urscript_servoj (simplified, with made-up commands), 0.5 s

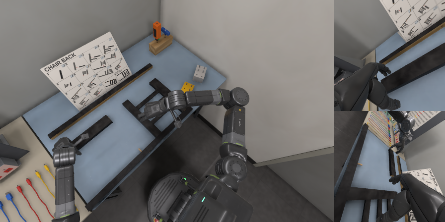R joints 98 68 -77 119 86 -63 -7, 479 -234 150, 22 -14 -97, 57 82 1, 96, tips 16 -12 123, 24 106 124, 6 106 125, -10 40 66, -21 39 59. L joints 84 23 -66 70 47 -75 43, 692 139 75, 0 0 -100, -100 -1 0, 77, tips 15 -1 125, 24 -93 125, 6 -93 125, -10 -40 66, -21 -39 59. Torso joints 202. Base. Camera 248 10 930, 22 -37 -90, -78 -62 7
right: servoj([1.7140, 1.1923, -1.3475, 2.0842, 1.4948, -1.0992, -0.1209])
right: rq_move(0)
right: set_thumb([0.016, -0.012, 0.123])
right: set_index([0.024, 0.106, 0.124])
right: set_middle([0.006, 0.106, 0.125])
right: set_ring([-0.010, 0.040, 0.066])
right: set_little([-0.021, 0.039, 0.059])
left: servoj([1.4730, 0.4083, -1.1550, 1.2149, 0.8171, -1.3014, 0.7441])
left: rq_move(50)
left: set_thumb([0.015, -0.001, 0.125])
left: set_index([0.024, -0.093, 0.125])
left: set_middle([0.006, -0.093, 0.125])
left: set_ring([-0.010, -0.040, 0.066])
left: set_little([-0.021, -0.039, 0.059])
set_torso([0.202])
set_base([0.000, 0.000, 0.0000])

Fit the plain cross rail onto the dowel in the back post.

right: servoj([1.7168, 1.1953, -1.3457, 2.0941, 1.4934, -1.1013, -0.1139])
right: set_thumb([0.015, -0.012, 0.123])
right: set_ring([-0.010, 0.040, 0.067])
left: servoj([1.4729, 0.4150, -1.1532, 1.2284, 0.8144, -1.3093, 0.7570])
set_base([0.018, -0.010, -0.0994])
